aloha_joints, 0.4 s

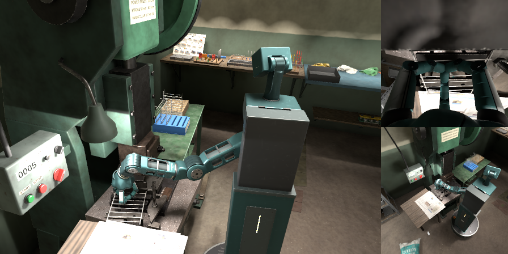R joints -113 59 53 -27 -83 -137, -113 586 866, -1 0 -100, -40 -92 1, 1, tips 0 -8 137, 8 4 137, -9 5 137. Torso joints 545. Base. Camera -1004 191 1754, 87 11 -47, 13 -99 3
[-1.966, 1.024, 0.930, -0.476, -1.447, -2.392, 0.01, 0.000, -0.008, 0.137, 0.008, 0.004, 0.137, -0.009, 0.005, 0.137, 0.545, 0.000, 0.000, 0.000]

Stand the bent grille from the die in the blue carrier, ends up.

[-1.996, 1.077, 0.907, -0.488, -1.485, -2.382, 0.00, 0.000, -0.004, 0.134, 0.001, 0.001, 0.133, -0.002, 0.001, 0.133, 0.545, 0.000, 0.000, 0.000]
